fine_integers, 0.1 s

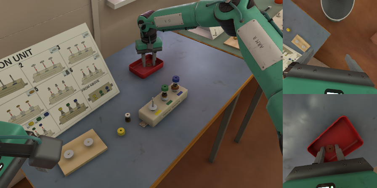R 518 -800 18, 0 0 -100, 90 44 0, 35. L 537 -40 307, 0 0 -100, 0 100 0, 110. Base. Camera 326 34 636, 20 -70 -69, -97 -24 -3
51789,-79968,1767,16547,26650,1,3521,53680,-3988,30652,3,-31393,-29,11000,0,0,0

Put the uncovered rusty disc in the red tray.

51817,-79993,1773,16538,26644,-2,4182,53695,-3999,30641,3,-31404,-37,11000,-4,-5,-4
